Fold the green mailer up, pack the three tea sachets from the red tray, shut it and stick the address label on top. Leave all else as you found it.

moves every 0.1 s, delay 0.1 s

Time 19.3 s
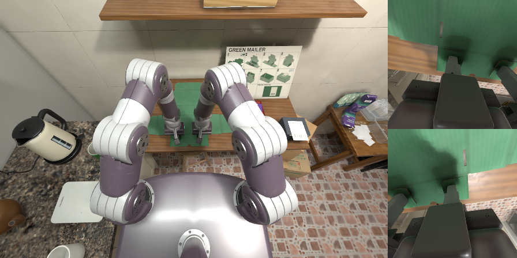C560 R509696348500600500600500503000e519573325 L476696348500600500600500503000e470572327 E500560

hold
hold
R501487502 L497490499
R502475506 L494476499
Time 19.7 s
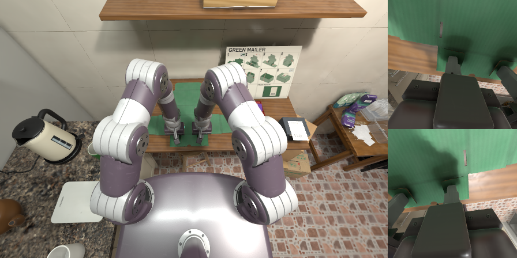C560 R509695348500600500600500503000e519573325 L476695348500600500600500503000e470572327 E500560

R499476518 L488466499
R496485529 L480466500
R494492537 L469471508
R494499540 L459478518
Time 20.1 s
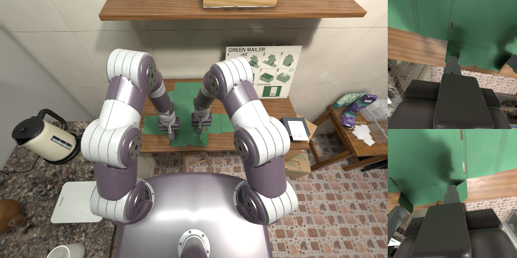C560 R508687358500600500600500503000e521569324 L469682349500600501600500503000e465562322 E500560

R495512536 L451489524
R497523528 L446499525
R499526516 L444506524
R500522504 L444508524
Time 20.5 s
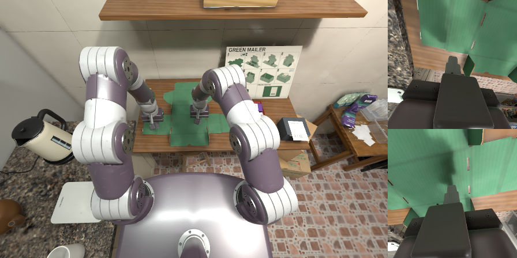C560 R507693371500600499600500503000e522579330 L448679358501600500600499503000e452560322 E500560

R500516498 L444509524
R500510498 L447512523
R500507498 L460523518
L475533512
